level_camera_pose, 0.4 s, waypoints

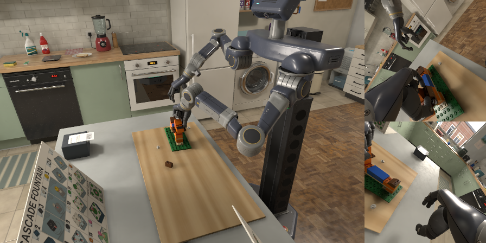R -34 567 1323, 0 100 0, -97 0 -23, 51, tips 15 14 124, 24 80 126, 6 79 125, -10 40 66, -21 39 59. L -17 588 1060, -20 98 -4, 20 0 -98, 16, tips 17 -25 107, 18 -66 108, 7 -44 63, -10 -42 56, -22 -42 51. Base. Camera 699, -1 47 88, 100 3 0
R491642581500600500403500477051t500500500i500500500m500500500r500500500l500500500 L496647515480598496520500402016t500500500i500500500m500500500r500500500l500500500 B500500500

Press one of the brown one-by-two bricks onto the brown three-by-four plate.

R491642581500600500403500477050 L495647515481598496521500402018t500503500i500498500m500500501
